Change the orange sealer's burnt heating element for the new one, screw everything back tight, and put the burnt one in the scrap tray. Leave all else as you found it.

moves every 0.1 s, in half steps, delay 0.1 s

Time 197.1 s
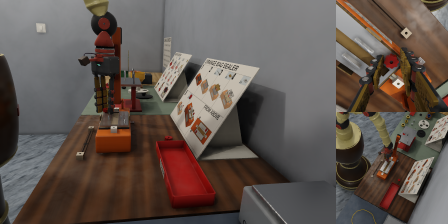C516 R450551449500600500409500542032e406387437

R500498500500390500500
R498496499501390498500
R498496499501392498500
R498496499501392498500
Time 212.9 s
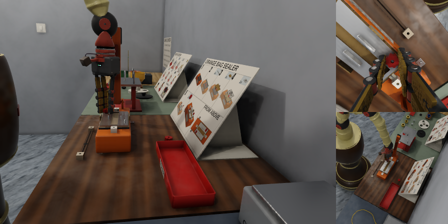C516 R450551449500600500418500557023e405387437

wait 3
R497496501500500500515
R497496501500500500511
hold
hold
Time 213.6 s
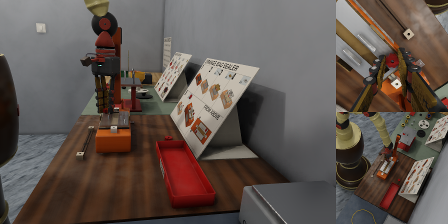C516 R450551449500600500415500552023e405387437

hold
hold
hold
R499486497
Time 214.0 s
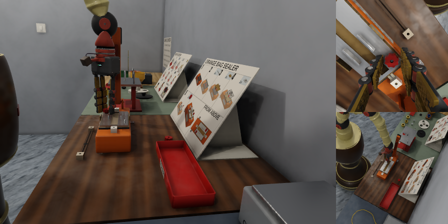C516 R450551449500600500415500552034e405387437

R501470498500500500506
R521462491
R549464481
R575478470
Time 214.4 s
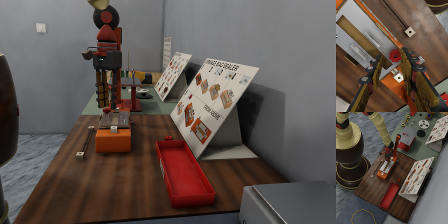C516 R453545448500600500415500552034e403384436

R591490466
R595500463
R595498463
R593496462
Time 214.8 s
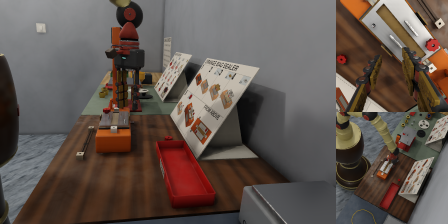C516 R476544440499600500415499552040e414390431

R595496463
R595498463
R594502465
R579520469
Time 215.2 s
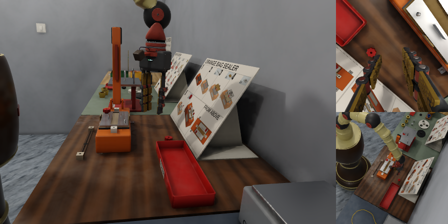C516 R497544432499600500415499552040e424399426

R558544478
R530552489
R510542497
R497522501
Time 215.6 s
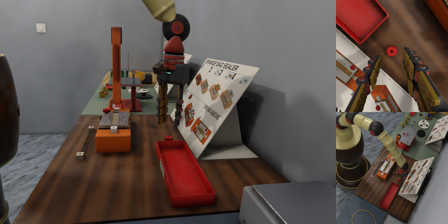C516 R506554429499600500415499552040e432410425

hold
hold
hold
hold
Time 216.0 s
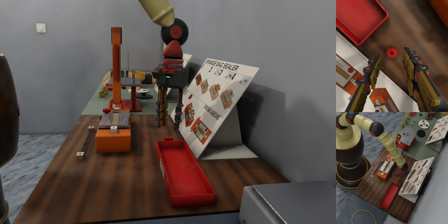C516 R506555429500600500415500552040e432411425

hold
hold
R497496503
hold
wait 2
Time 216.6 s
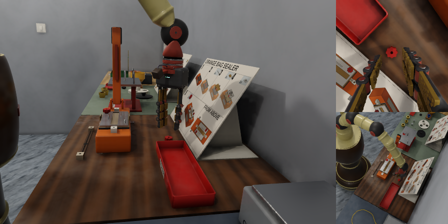C516 R506555429500600500415500552040e432411425

R497510501
R497526501
R497536501
R499534502
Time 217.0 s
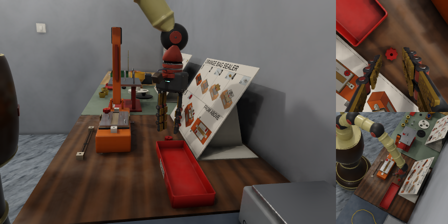C516 R506559429500600500415500552040e433413425

R497530501
R497522501
R496510500
hold
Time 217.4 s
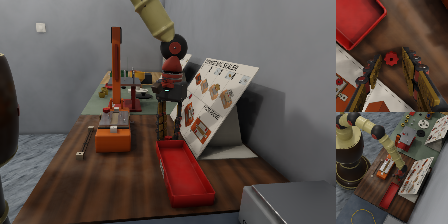C516 R506566429500600500415500552040e435418425

R498496499
R498496499500500500478
hold
hold
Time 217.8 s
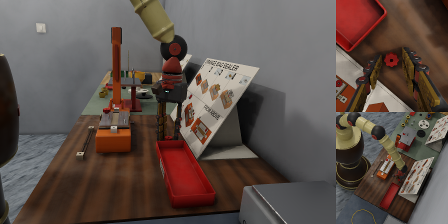C516 R506566429500600500415500552040e435418425

hold
hold
hold
hold
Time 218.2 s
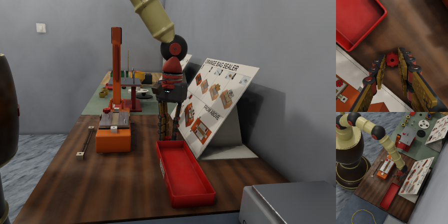C516 R506566429500600500415500552024e435418425

hold
hold
hold
R497478501
R497462501
